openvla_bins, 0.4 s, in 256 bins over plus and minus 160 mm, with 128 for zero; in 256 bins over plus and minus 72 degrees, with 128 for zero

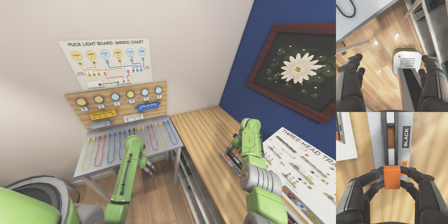R 454 274 770, 0 79 61, -93 22 -29, 29, tips 18 -22 146, 18 23 146, -18 23 146, -18 -22 146. L -160 349 674, 0 79 62, 98 14 -17, 126, tips 18 74 147, 18 -74 147, -18 -74 147, -18 74 147. Base. Camera 769, 0 -79 -62

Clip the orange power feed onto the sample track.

129 133 132 128 128 128 28 128 128 128 128 128 128 128 128 128 128 128 128 128 128 128 128 128 128 255 128 128 128 128 128 128 128 128 128 128 128 128 128 128 128
